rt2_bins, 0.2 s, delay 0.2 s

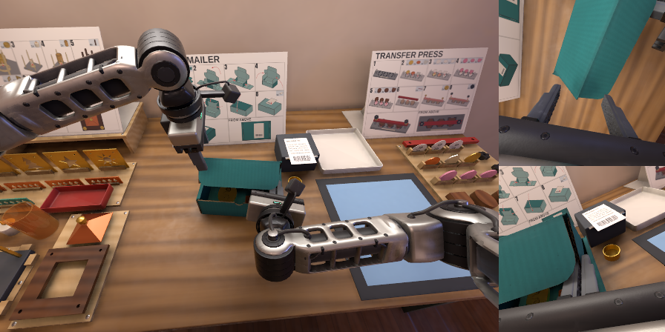R 425 -46 927, 92 -8 -38, -12 -99 -8, 2. L 438 125 1022, 17 -5 -98, -98 -12 -16, 64. Base. Head 3 48. Camera 119 4 1337, 67 3 -74, 5 -100 0

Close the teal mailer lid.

0 128 128 128 128 127 127 222 127 115 116 130 138 125 121 128 128 128 128 128
